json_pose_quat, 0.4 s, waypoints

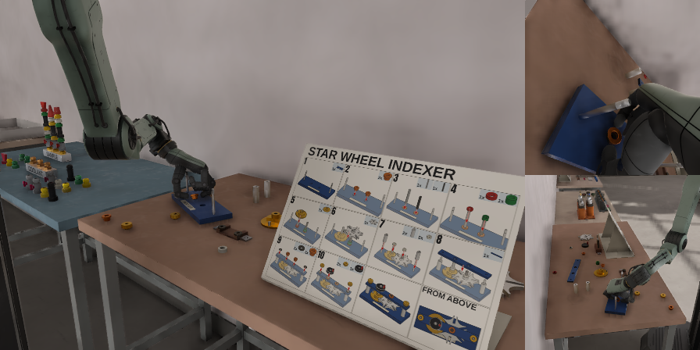R 430 361 19, -8 -36 -93, 97 -24 1, 20, tips 22 29 129, 23 83 130, 8 53 90, -13 48 80. Base. Camera 7 -821 442, 47 84 -27, 87 -49 -1
{"arm": {"position": [0.430, 0.361, 0.019], "rotation": [0.118, 0.773, 0.606, -0.147], "gripper": 0.020, "thumb": [0.022, 0.029, 0.129], "index": [0.023, 0.083, 0.130], "middle": [0.008, 0.053, 0.090], "ring": [-0.013, 0.048, 0.080]}, "base": [0.000, 0.000, 0.000]}

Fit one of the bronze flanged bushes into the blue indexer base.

{"arm": {"position": [0.429, 0.360, 0.017], "rotation": [0.118, 0.773, 0.606, -0.148], "gripper": 0.011, "thumb": [0.022, 0.034, 0.129], "index": [0.023, 0.076, 0.130], "middle": [0.008, 0.053, 0.089], "ring": [-0.013, 0.048, 0.079]}}
